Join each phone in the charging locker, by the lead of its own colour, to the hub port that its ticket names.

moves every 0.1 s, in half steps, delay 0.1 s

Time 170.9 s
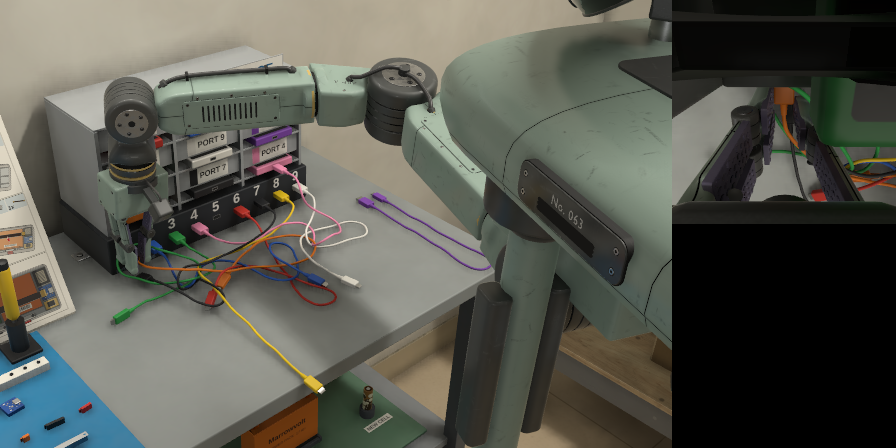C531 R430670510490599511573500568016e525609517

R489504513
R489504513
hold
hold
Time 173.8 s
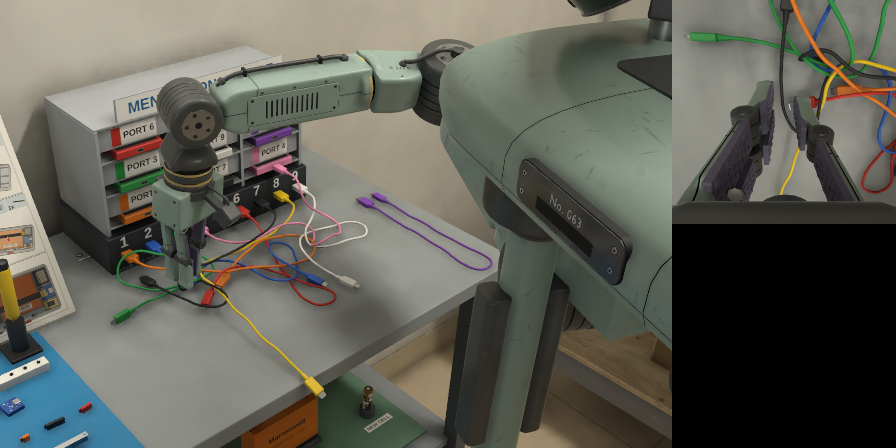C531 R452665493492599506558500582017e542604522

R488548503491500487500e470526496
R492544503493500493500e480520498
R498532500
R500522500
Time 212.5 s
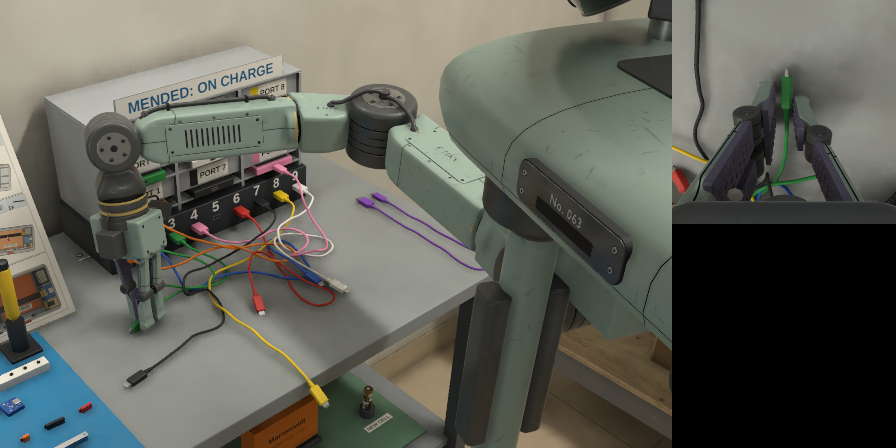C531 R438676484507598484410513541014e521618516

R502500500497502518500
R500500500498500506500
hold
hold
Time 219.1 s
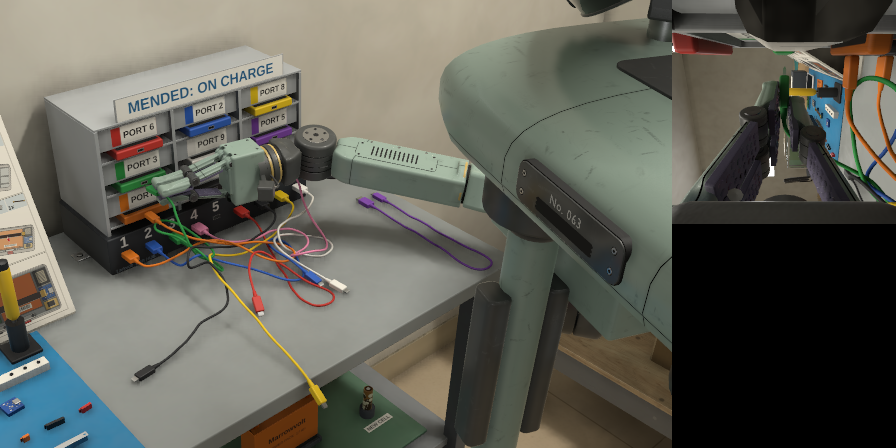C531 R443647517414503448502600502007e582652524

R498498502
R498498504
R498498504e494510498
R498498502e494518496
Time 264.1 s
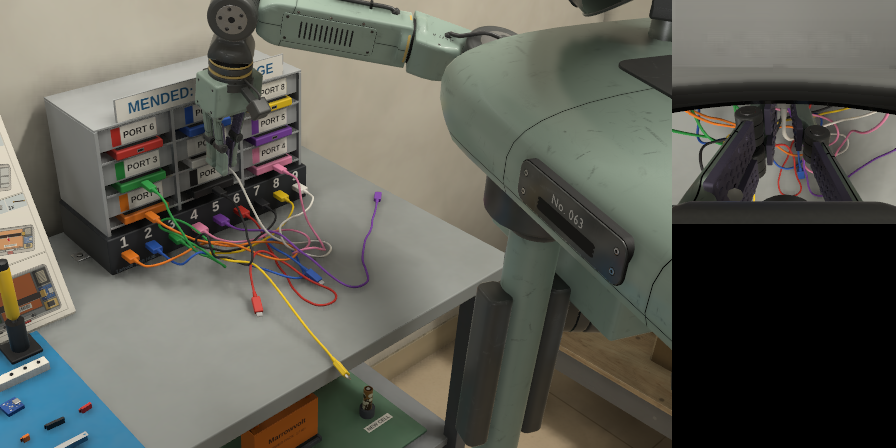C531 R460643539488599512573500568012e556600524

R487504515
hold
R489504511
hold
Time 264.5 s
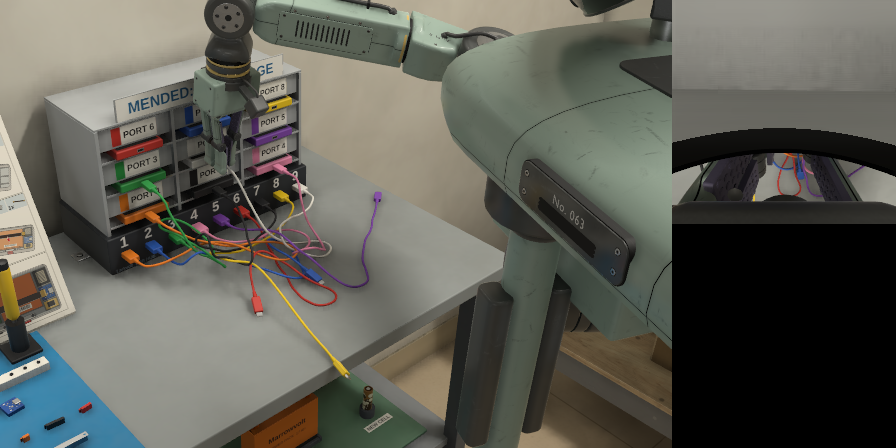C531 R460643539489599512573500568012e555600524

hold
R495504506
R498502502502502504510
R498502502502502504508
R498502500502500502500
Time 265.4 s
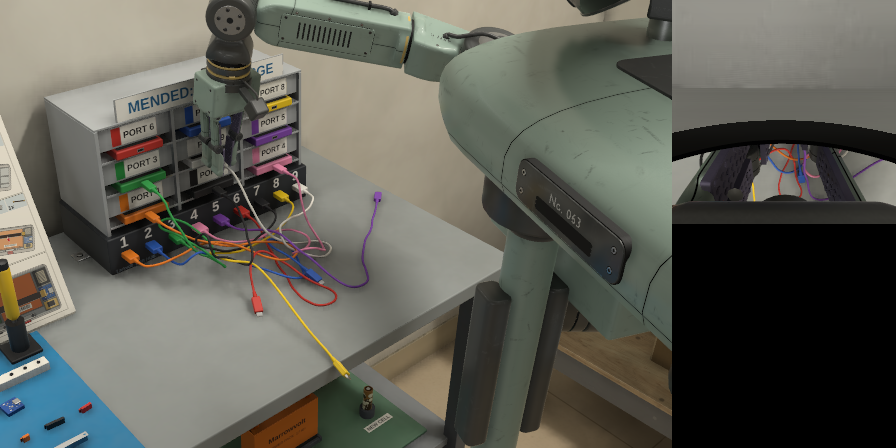C531 R460643539487598514573500568020e556600524

R526462472508494497500e521468490
R539460459510484497526e539468491
R545472456506456496500e548492500
R541494465500428494500e549518508
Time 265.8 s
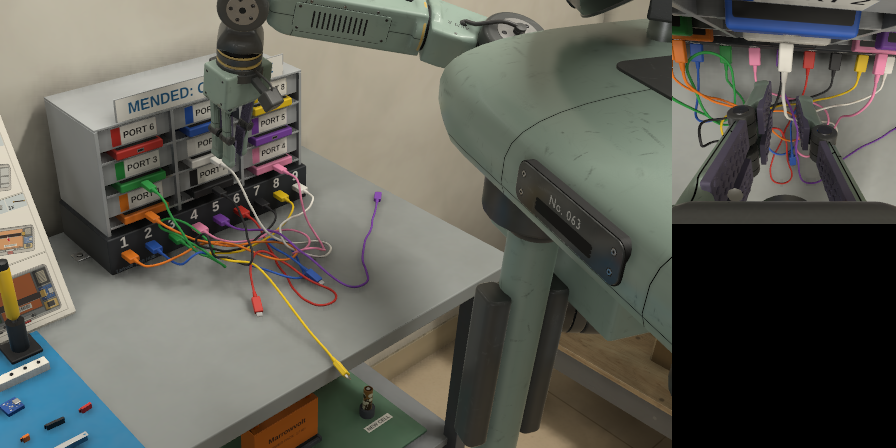C531 R466635533487597518567495574022e561595522

R536512475496414496500e545538514
R532520479492410497500e538552517
R529522484492410497500e525554516
R525522488494412496500e517546511
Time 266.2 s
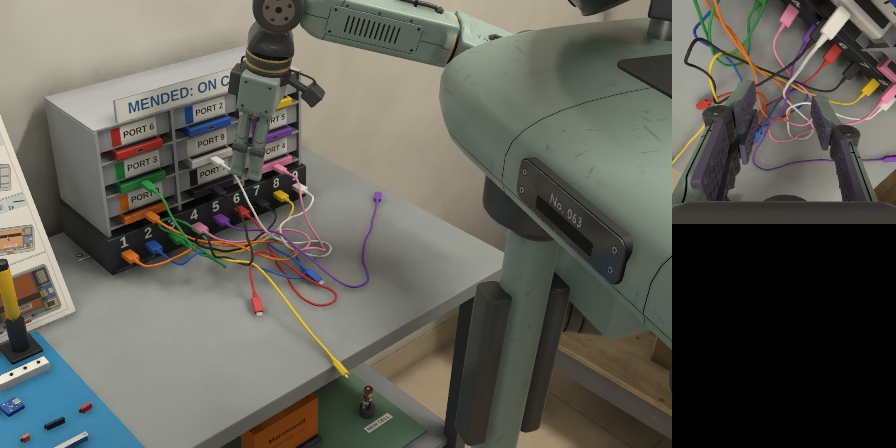C531 R473638527482598505510496599046e570601525

R523522488494410498500e509544509
R521522490496412500500e503546510
R521522490496410500500e499540508
R521522488498410500500e502510502
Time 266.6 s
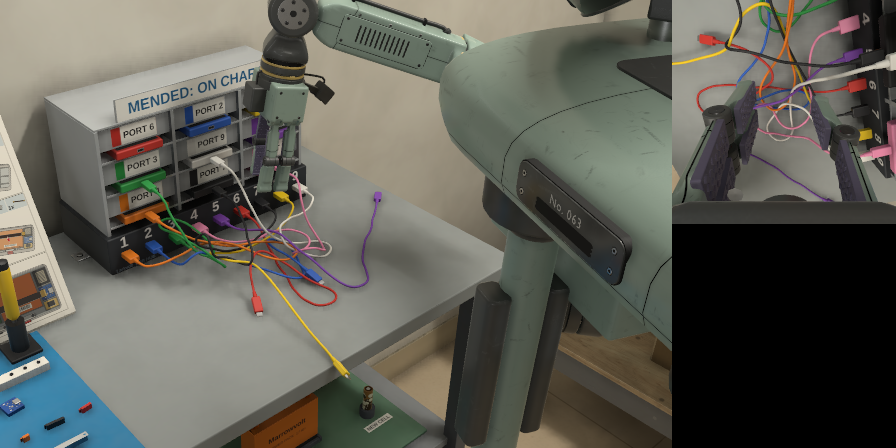C531 R478642525484598491447499585046e573611527

R521522488500410500500e504490498
R523520488500410500500e502486498
R521520488500412500500e500478496
R521522486502412500500e498478496
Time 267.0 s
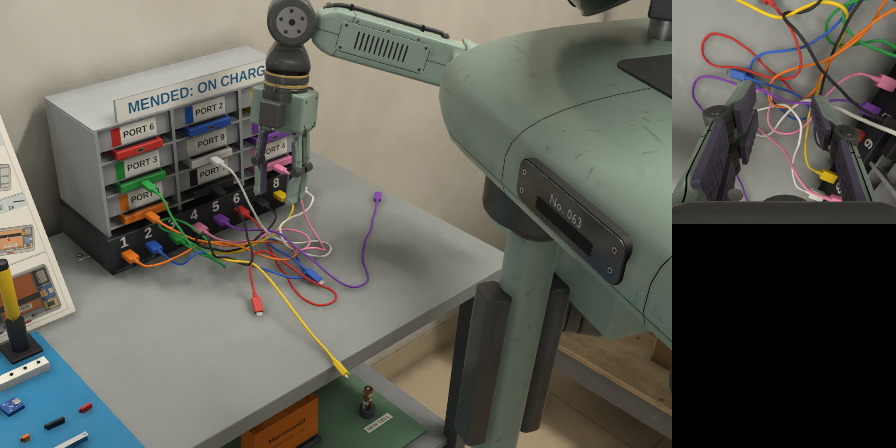C531 R483647522494598483406500533046e574612527

R521524486502410500500e498476494
R521526486500412500500e496490498
R521534486500412500500e498490498
R521538486500416500500e500498500
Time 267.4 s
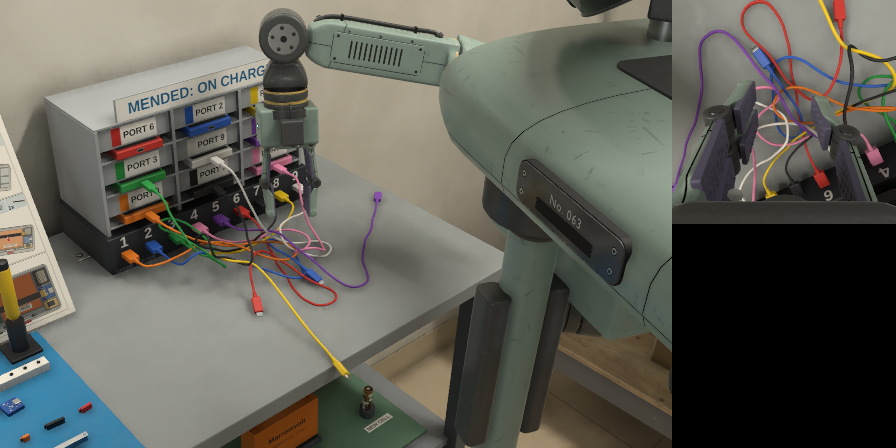C531 R488653519506598483405500469046e573608526

R523536486500432500500e504512502
R521532486498452500500e508504499
R515524491500474500500e516490497
R511514493e514482495
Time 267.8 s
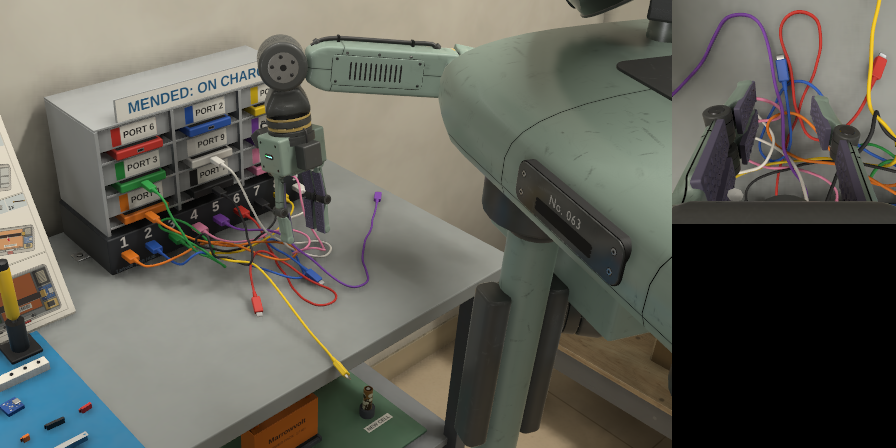C531 R492660516512598487428500430046e574609526

R506506496e510490497
Re502494498
hold
R500500500
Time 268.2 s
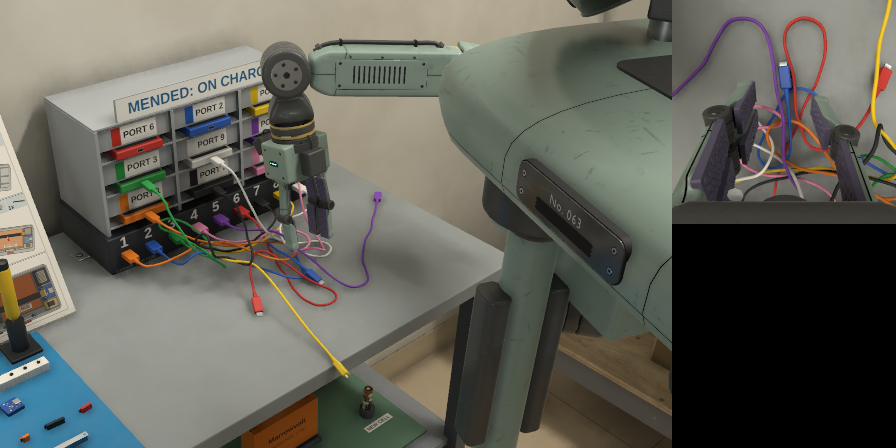C531 R493662516513598488429500429046e576606526

R500500500500500500477
hold
hold
hold
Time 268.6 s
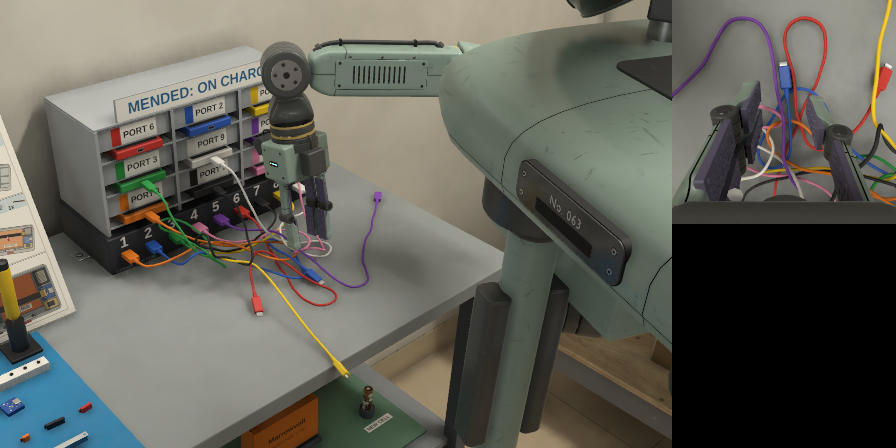C531 R493662516513598488429500429034e576606526

hold
hold
R500500498500500502494
R501504492504498506500
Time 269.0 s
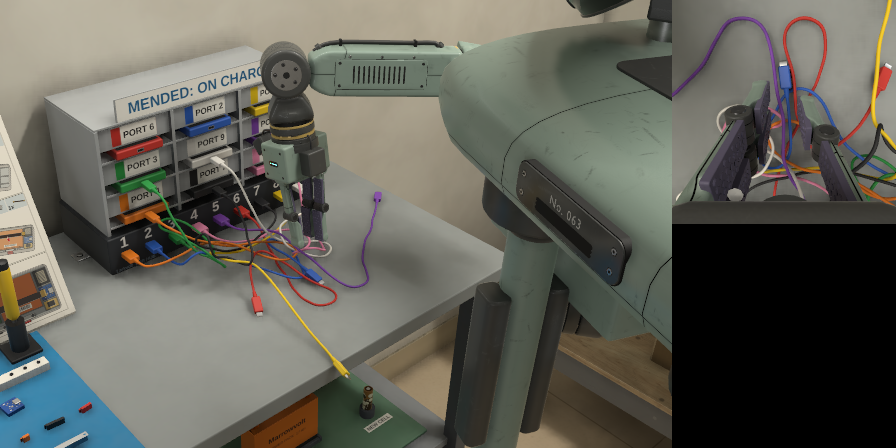C531 R493662516513598488429500429023e576606526

R503510482511494511500
R506516473520488520500
R508522469525484530500
R506532473522486528500e553514492
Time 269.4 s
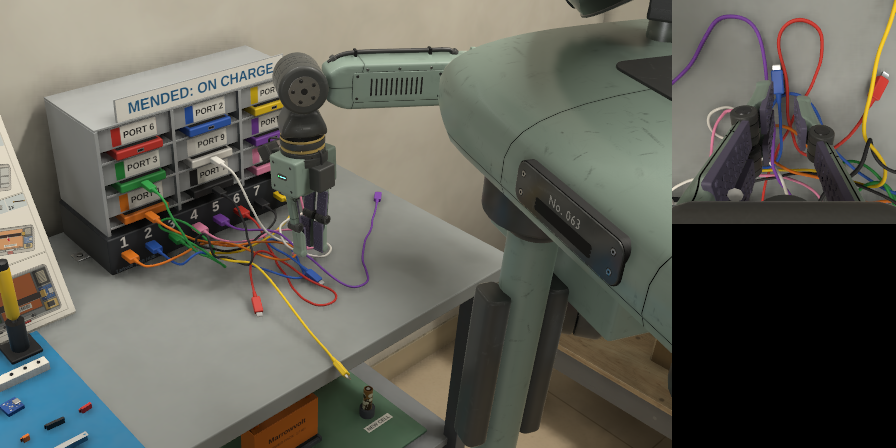C531 R494664511502600499434500425017e581607525

R503540482516490519500e536514495
R501536492509494509500
R502526500502498504500
R504514506
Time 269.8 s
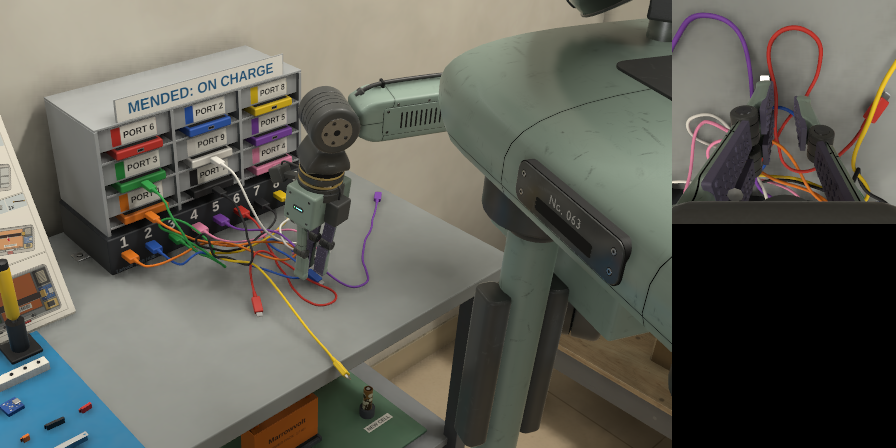C531 R494672508489599509439500421017e589610524

R509506509
R509502513
R509502515500500500503
R507502513500500500503
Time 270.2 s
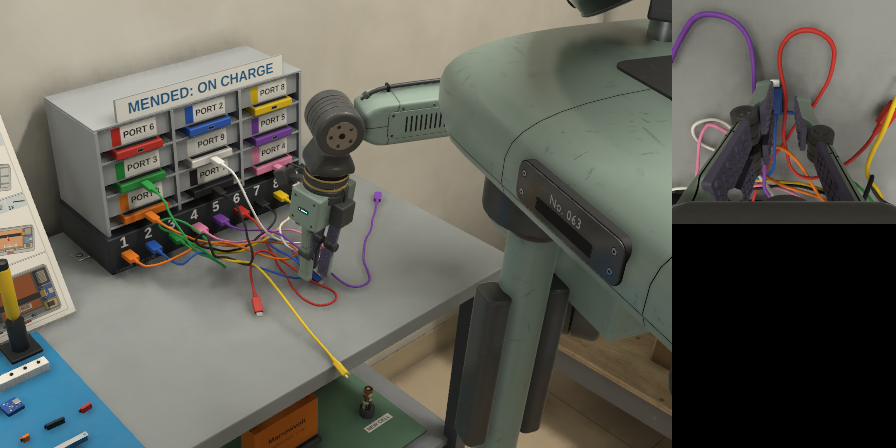C531 R496673510489599509439500421017e591612524

R503502512
R497504510
R493504509
R490504505
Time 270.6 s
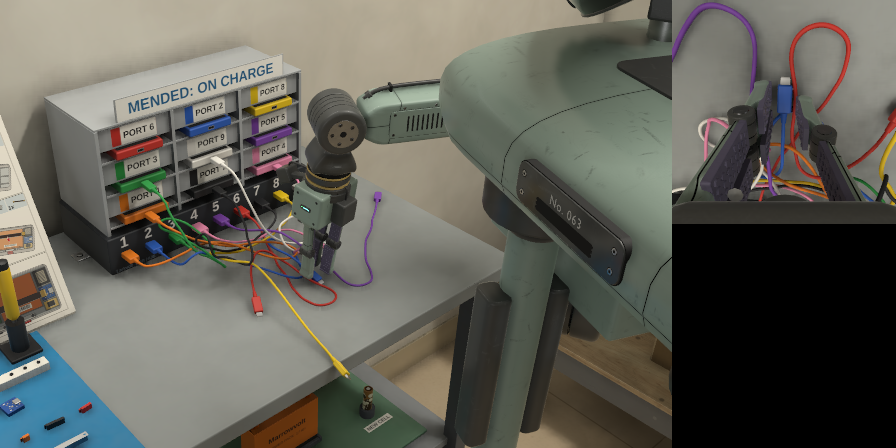C531 R496674513489599509439500421020e593612523

R494502502
R496502502
hold
hold
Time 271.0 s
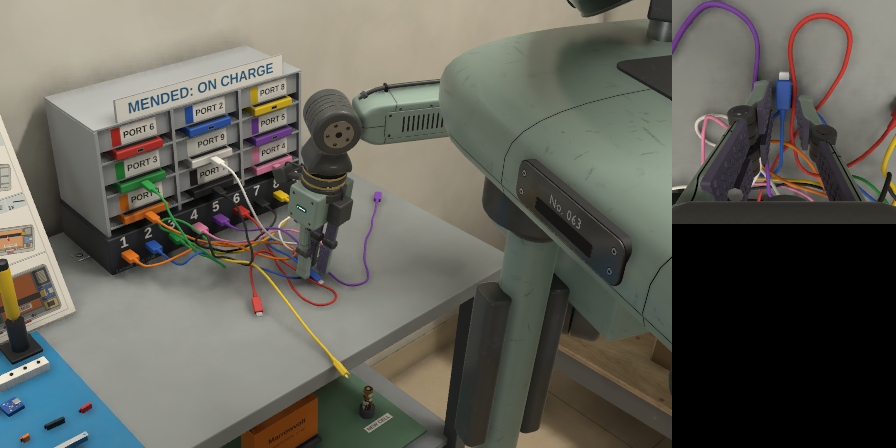C531 R495674513489599509439500421020e591613524

hold
R498500504498506498495
R498500506498510496500
R498502504
R498502502
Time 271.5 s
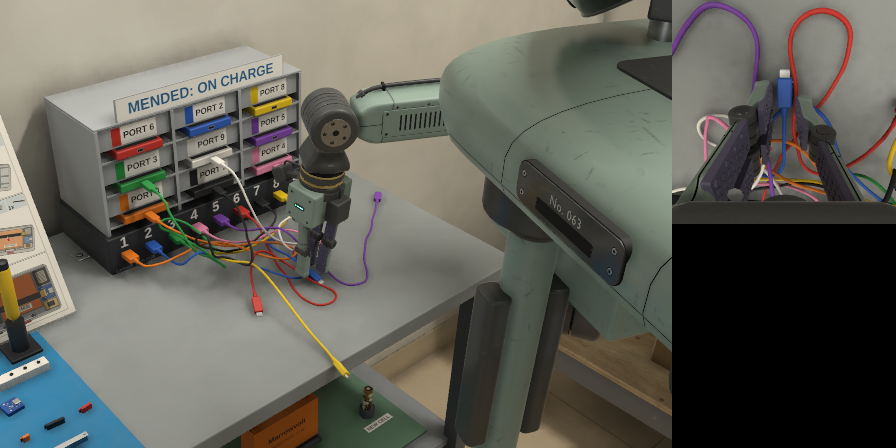C531 R495674514490599508436500423017e590613524

R498502502
R498504500
hold
R500502500
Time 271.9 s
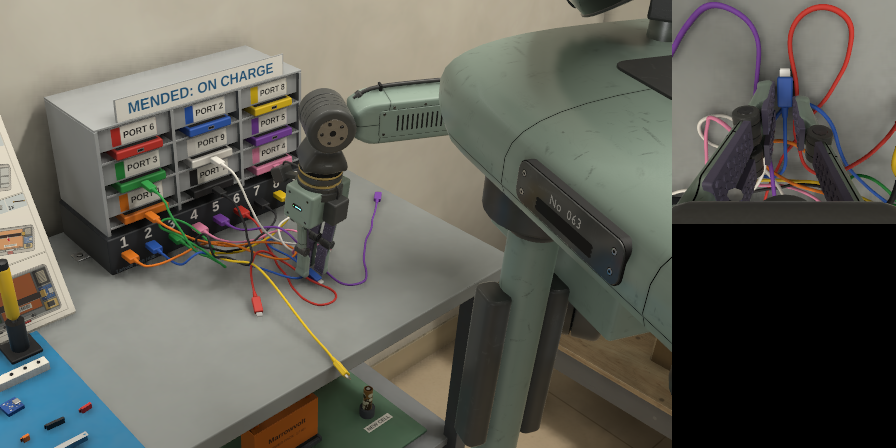C531 R495675514491599508435500424015e589613524

R500502500500500500485
hold
hold
hold
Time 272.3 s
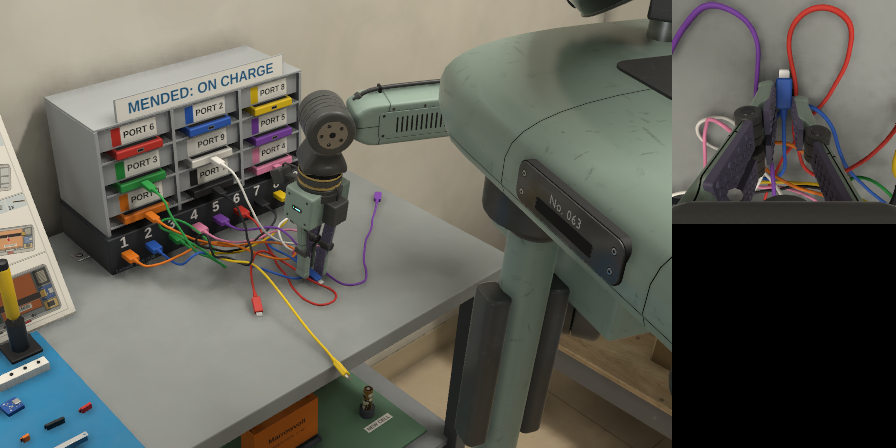C531 R494675514491599508435500424013e589613525

hold
hold
hold
hold
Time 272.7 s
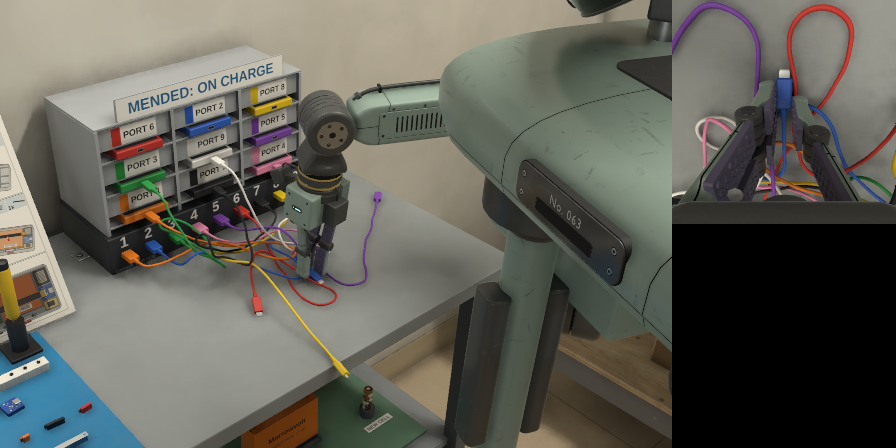C531 R494675514491599508435500424012e589613525

R500484500
R500466500498504500500e500478496
R498444498498524498500e494460495
R496426496498546496500e481444491
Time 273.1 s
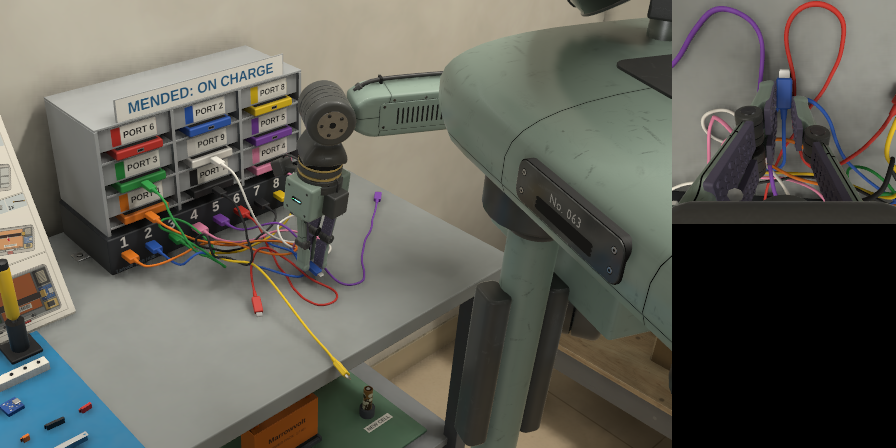C531 R495670514491599508433500426012e589611524

R495420492496566496500e475438488
R493422491494582496500e475436486
R491432491492590497500e469464494
R490438495492592497500e470478498
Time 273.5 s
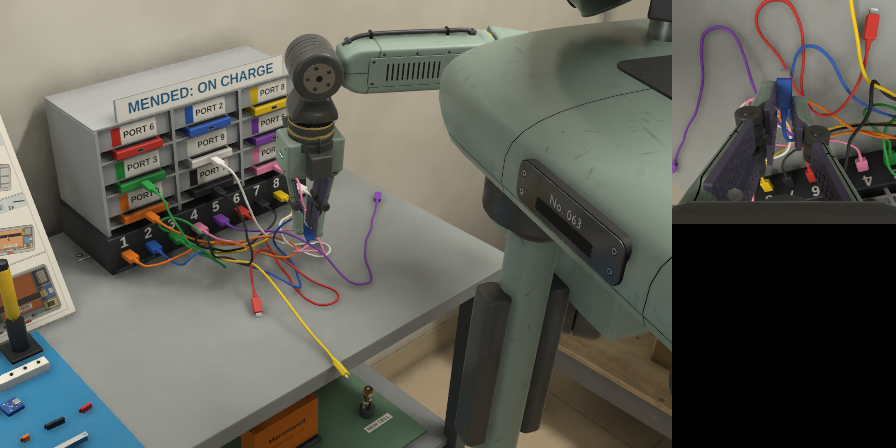C531 R493653513497600507405500470012e585598522

R486444499492592499500e473468492
R482446501496594500500e474478496
R480448502500592502500e475478494
R478450504502592504500e476484496
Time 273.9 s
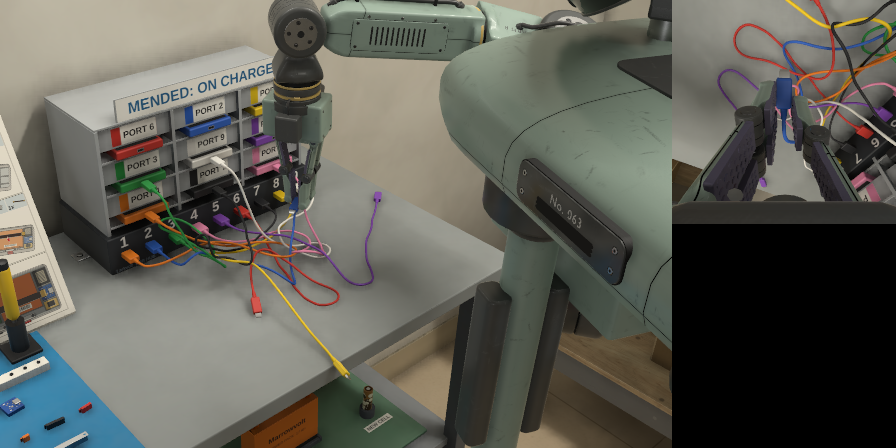C531 R490641512501600503407500537012e579593521

R478450504506594505500e479476492
R476452504511592509500e477480494
R475456508515590513500e475482494
R469458515515592515500e473484494
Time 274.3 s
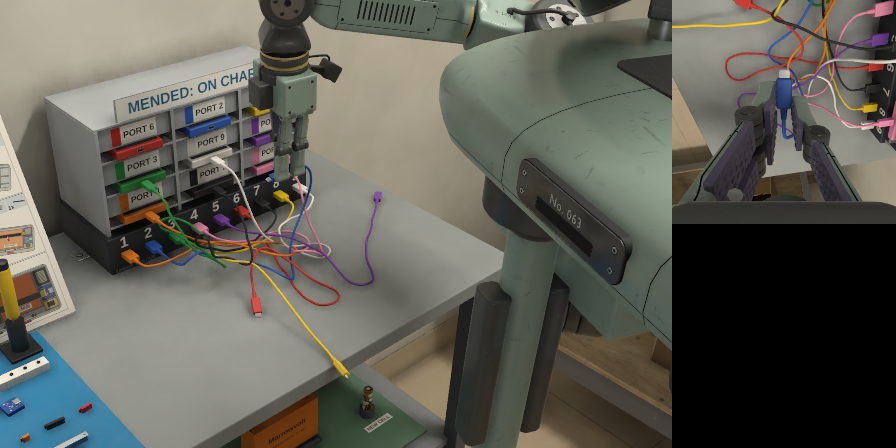C531 R485630513499600509452492587012e574588519

R466464521513590517500e473486494
R462474529510590521500e472498500
R461490539502588524500
R460504549494586525500e477518510
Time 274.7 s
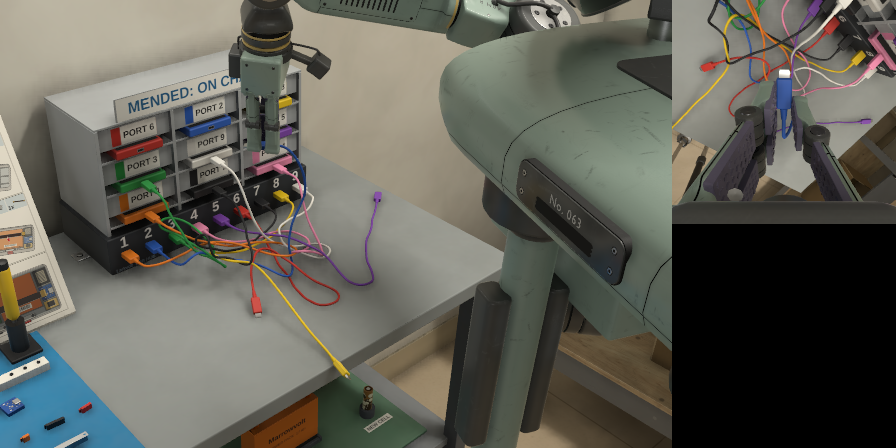C531 R477624518495598519518482597012e568586519

R455516558488584521500e467534515
R451524560485576517500
R451528558487550513500
R456522548491520507500
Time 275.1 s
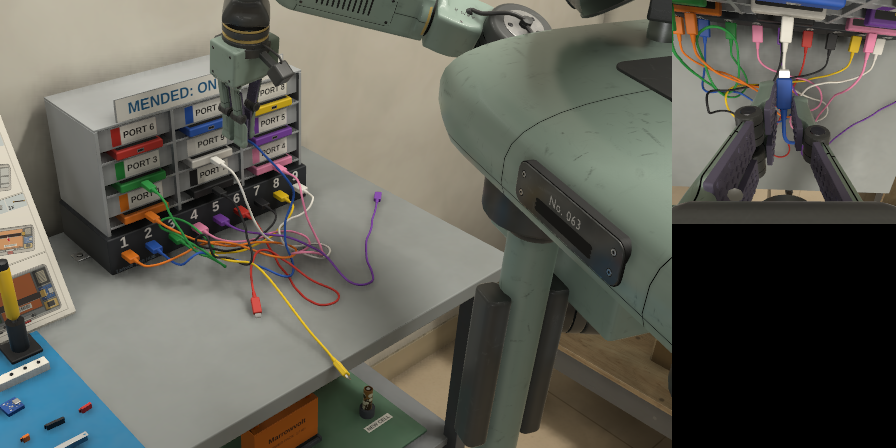C531 R467627531491599514571496571012e561591521

R471514532
R482506520500500502500
hold
hold
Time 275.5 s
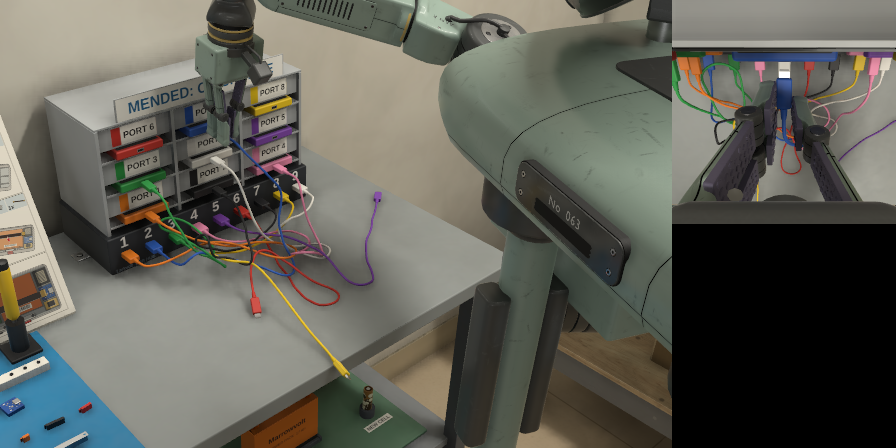C531 R462630537489599512574500568012e555595522

R500500500
hold
hold
R500500500
R498498502
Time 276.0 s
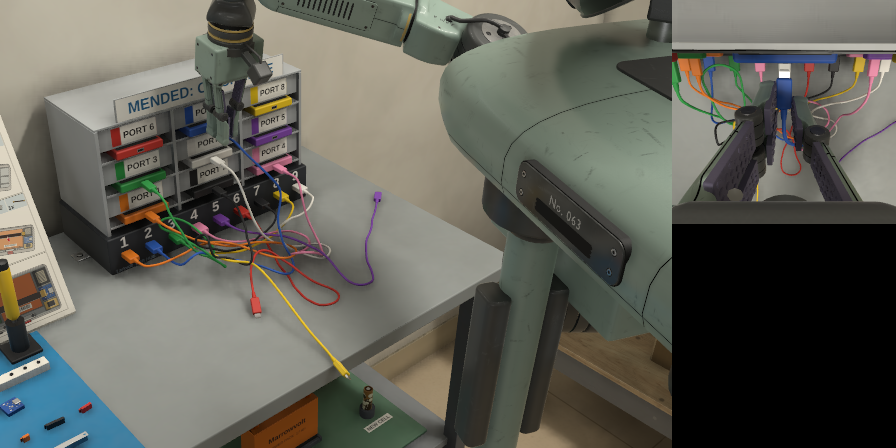C531 R462630537489599512573500568012e555595522

R496498504
R496500504
hold
R496500504
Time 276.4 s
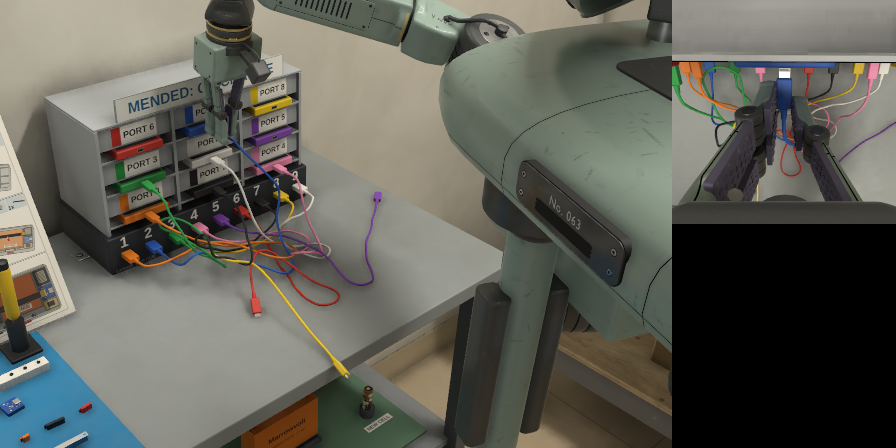C531 R461630538489599512573500568012e554595522

R496500504
R496500504
R496500504
R500500500500500500500
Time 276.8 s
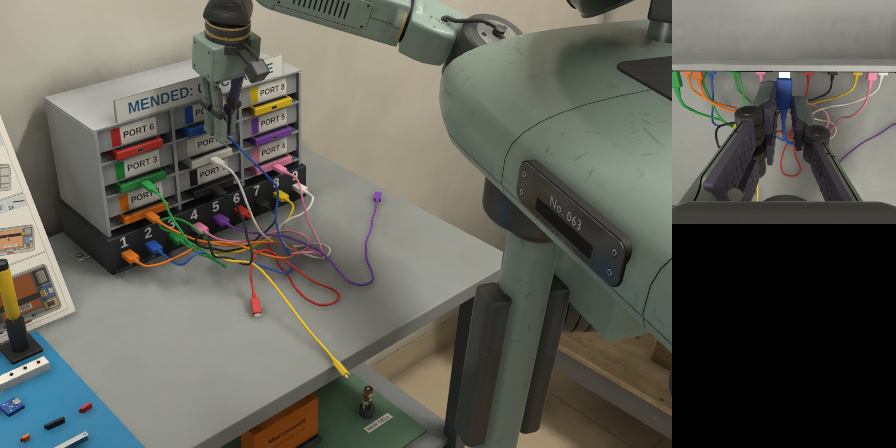C531 R461630538489599511573500568012e553595522

hold
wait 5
R500500500
R498500502
R496500504
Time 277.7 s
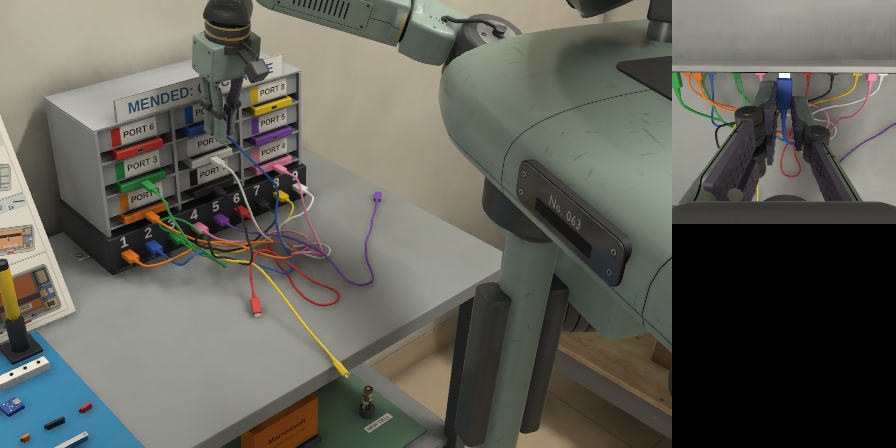C531 R460630538489599512573500568012e553595522

R493502507
R491502509
R489502511
R487502513
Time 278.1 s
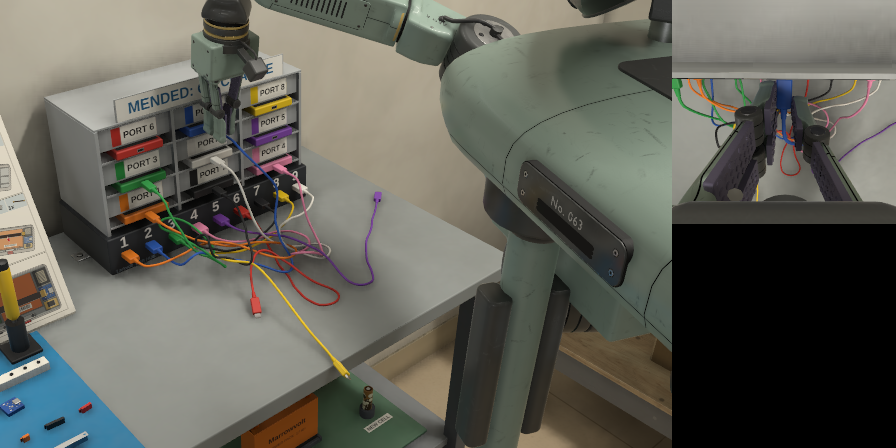C531 R460630539490599511573500568012e552595521

R489504511
R491504511
hold
hold
R494502504
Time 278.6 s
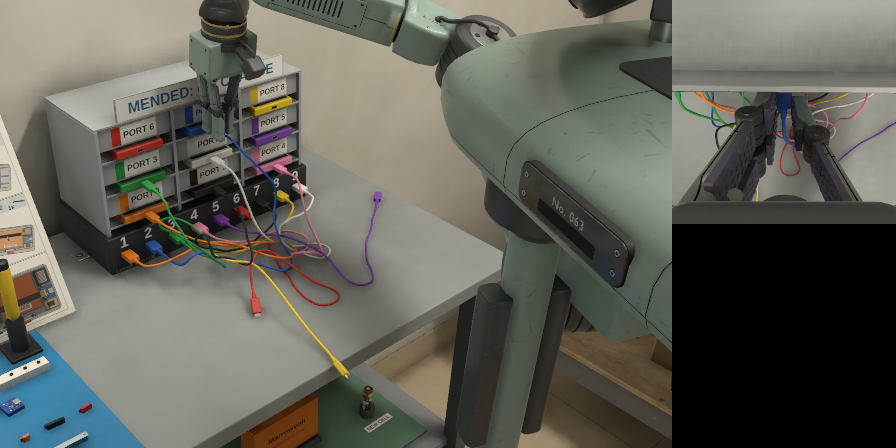C531 R460629539491599510573500568012e551596521

R498500500502500504510
R500500500502500504508
hold
hold
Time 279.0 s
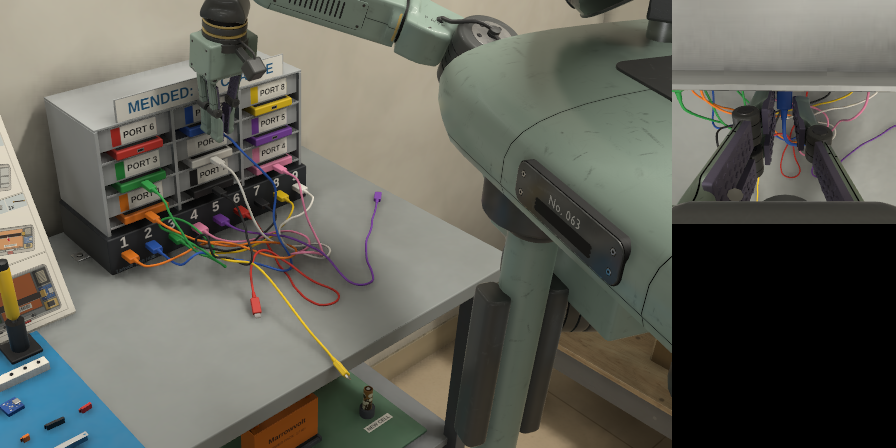C531 R459630540489599511573500568018e552596522

R500498500
R504488496
R511474487500500500526
R532460469500502500500
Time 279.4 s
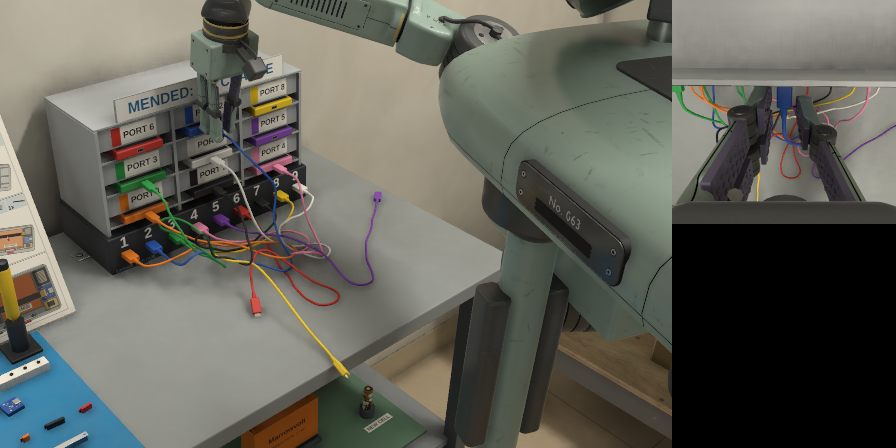C531 R460629539489599512573500568020e552595522

R553460458500506500500e550472494
R573490482500514500500e570486500
R586526517500524500500e585510507
R584552545498532498500e581522507
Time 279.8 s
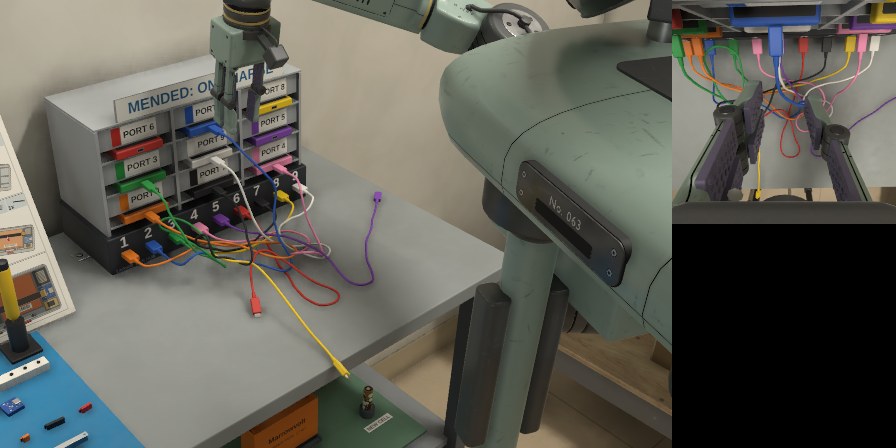C531 R470622533489599513577500564039e562591521

R579562558498536498500e573526506
R575562562500538500500e566526503
R575562562500540500500e562528501
R575562562500542500500e558524497
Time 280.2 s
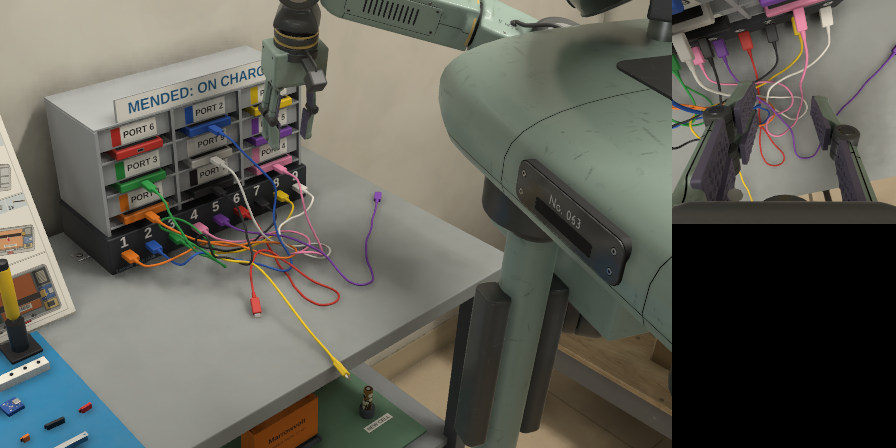C531 R487634544492599515590500543046e579597522

R573560562500542500500e552522496
R573562562500540500500e550528496
R573562562502538500500e544530496
R571562558502534498500e542528495
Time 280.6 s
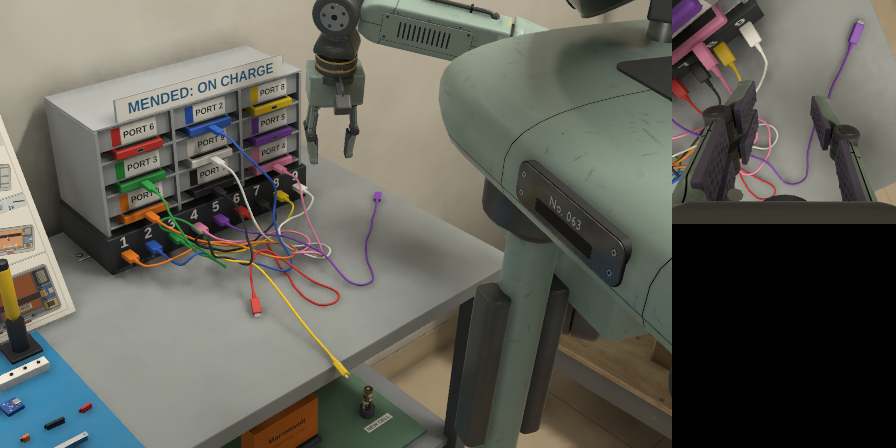C531 R504648558497599516599501513046e591602522

R569560557500528500500e536526495
R558552547500520500500
R547544540502514500500
R528528524
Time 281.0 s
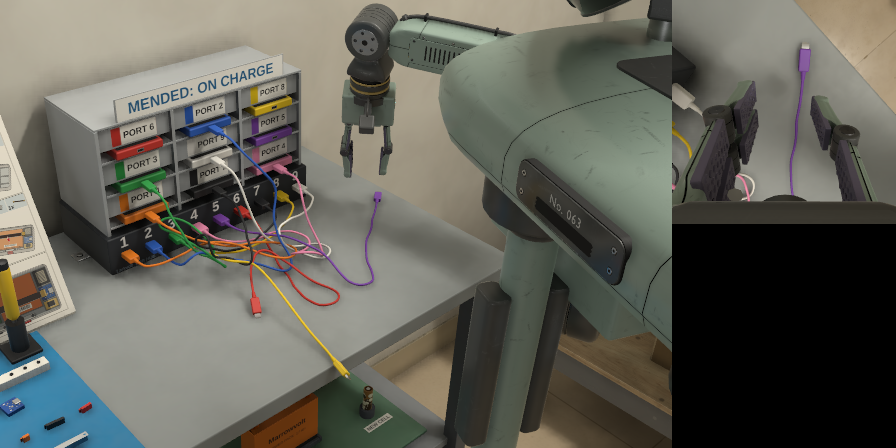C531 R518661570501599517600501492046e599608520

R515514513
R506506504500500500500
hold
R498500500
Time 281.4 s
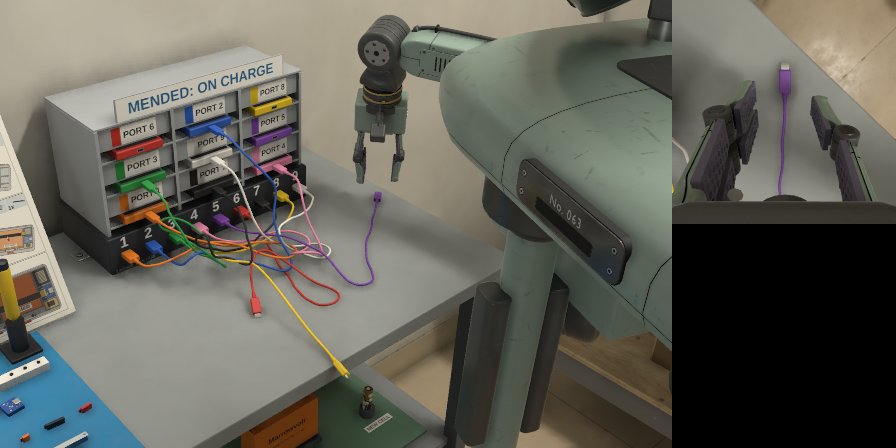C531 R523665573501598517599501489046e601611520

hold
R500502500500500500474
R500512500
R500524500
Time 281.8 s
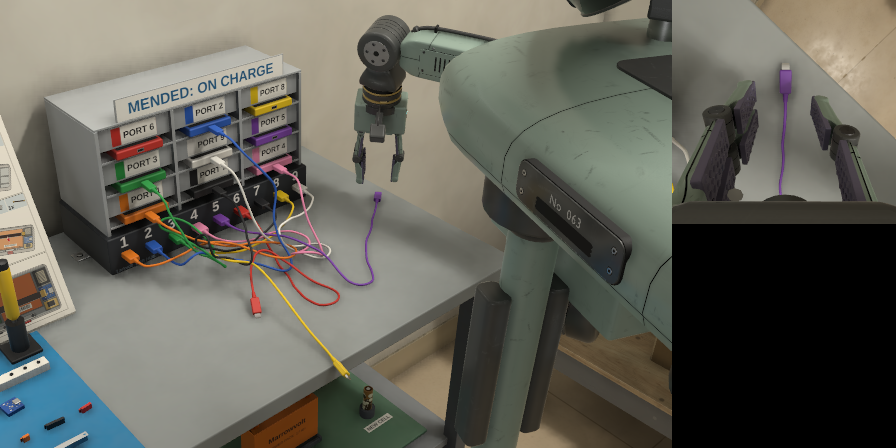C531 R522665573501598517599501489045e601611520

R500542500
R500550500e502518502
R500544500
R500524502
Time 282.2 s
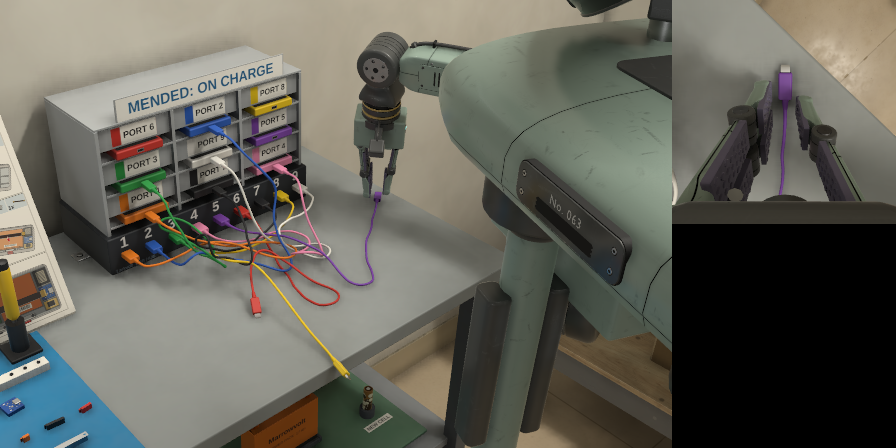C531 R522673573501599517599500489020e601615521

R500512500
R500504500
hold
R500502500500500500480
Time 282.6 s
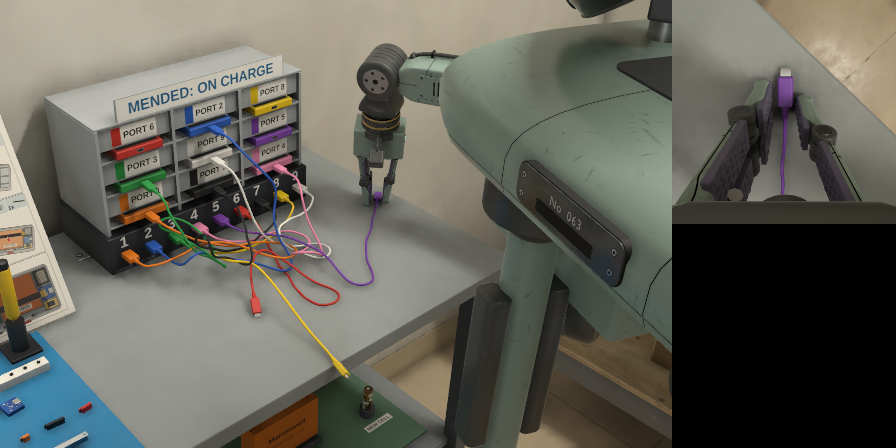C531 R522676574501598517599501489020e601616521

hold
hold
hold
hold
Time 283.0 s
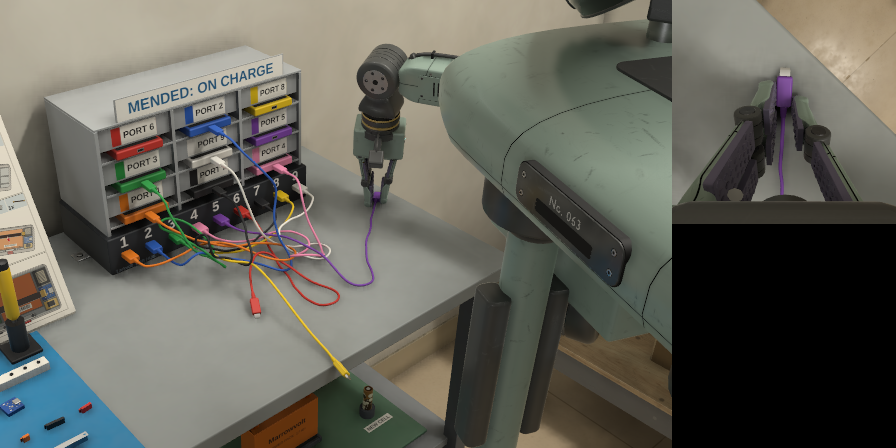C531 R522676574501598517599501489013e601617521

hold
hold
hold
R500486500
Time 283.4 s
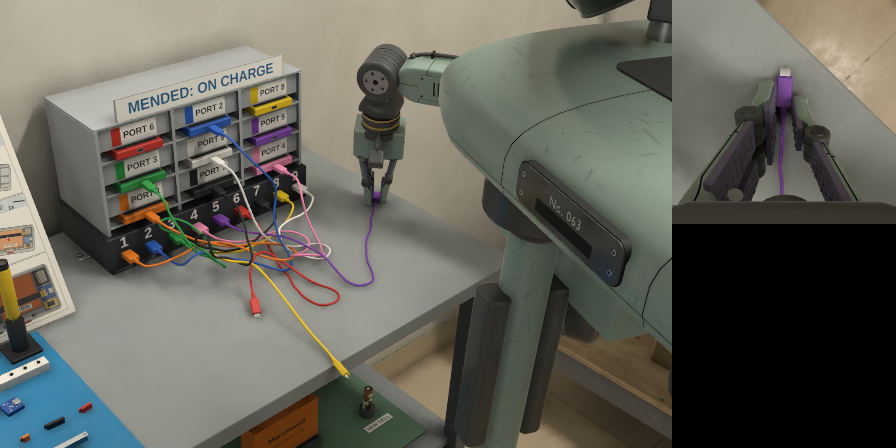C531 R522676574501598517599501489012e602617521

R500468498
R496436496500492500500
R493410493500484498500e494456495
R489392489500474500500e491448493
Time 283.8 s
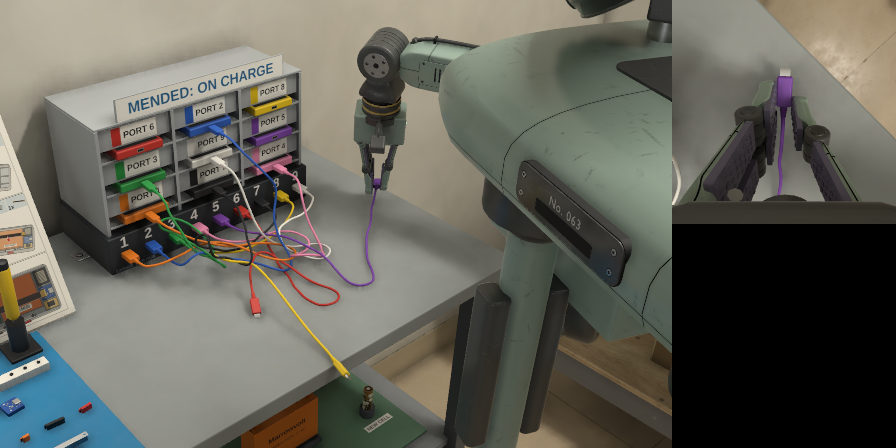C531 R522667573501598518600501493012e601614520

R483392483500464500500e491450491
R476394476502458498500e489454491
R465398465506454498500e483456493
R450422450510452495500e480462496
